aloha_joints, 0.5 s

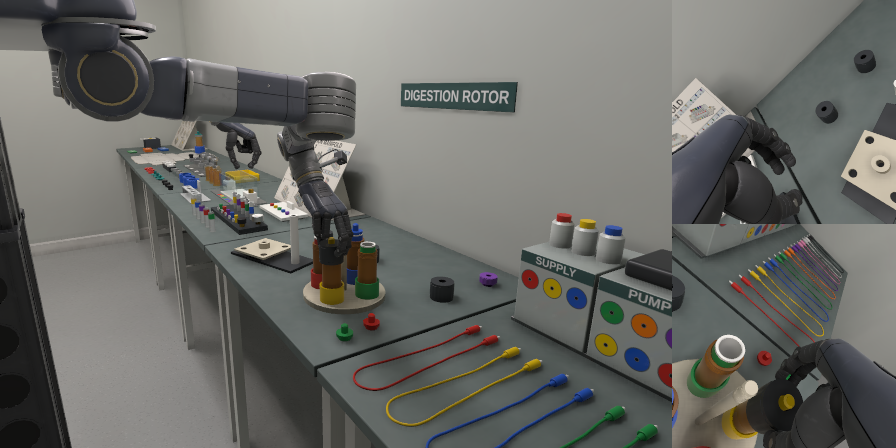R joints 5 81 -105 73 70 -107 156, 479 -86 920, 0 0 -100, 9 -100 0, 51, tips 11 13 124, 24 79 125, 6 79 125, -10 40 59, -22 39 53. L joints 91 91 -95 106 84 -48 9, 453 379 1032, 0 0 -100, -99 15 0, 23, tips 15 -28 124, 24 -66 125, 6 -66 125, -10 -40 66, -22 -39 60. Torso joints 636. Base. Camera 27 -891 1245, 48 83 -29, 87 -50 -1
[1.580, 1.592, -1.649, 1.854, 1.473, -0.846, 0.157, 0.24, 0.015, -0.028, 0.124, 0.024, -0.066, 0.125, 0.006, -0.066, 0.125, -0.010, -0.040, 0.066, -0.022, -0.039, 0.060, 0.083, 1.408, -1.831, 1.282, 1.219, -1.869, 2.719, 0.53, 0.011, 0.013, 0.124, 0.024, 0.079, 0.125, 0.006, 0.079, 0.125, -0.010, 0.040, 0.059, -0.022, 0.039, 0.053, 0.636, 0.000, 0.000, 0.000]

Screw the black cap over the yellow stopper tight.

[1.580, 1.586, -1.656, 1.852, 1.467, -0.841, 0.157, 0.24, 0.015, -0.028, 0.124, 0.024, -0.065, 0.125, 0.006, -0.066, 0.125, -0.010, -0.040, 0.066, -0.021, -0.039, 0.060, 0.324, 1.549, -2.058, 1.756, 0.826, -1.381, 2.108, 0.60, 0.014, 0.010, 0.124, 0.024, 0.083, 0.125, 0.006, 0.082, 0.125, -0.009, 0.040, 0.064, -0.021, 0.039, 0.059, 0.639, 0.000, 0.000, 0.000]
